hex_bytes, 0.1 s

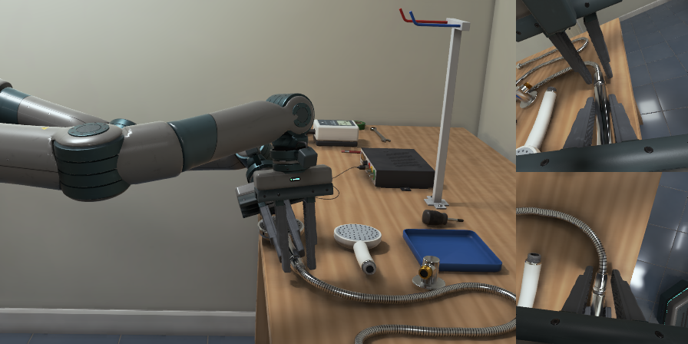R 88 496 1087, 11 98 -15, -99 9 -15, 33. L 78 505 1157, 27 51 -82, -95 27 -15, 25. Camera 529, 1 29 96, 100 -4 0

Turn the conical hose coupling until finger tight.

7FF80180495C803804BE5801801801800800800FFC
